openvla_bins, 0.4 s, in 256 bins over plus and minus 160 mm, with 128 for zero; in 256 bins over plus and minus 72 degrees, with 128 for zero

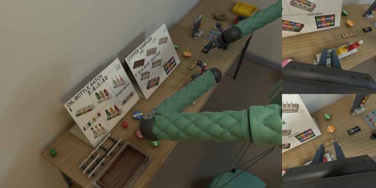R 423 -303 1673, -42 14 90, 76 -50 43, 32. L 322 -105 1603, -29 -5 96, 92 -31 26, 13. Base. Camera 1270, -1 -66 -75

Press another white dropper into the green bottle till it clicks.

128 128 128 128 128 128 74 128 128 128 128 128 128 84 128 128 128
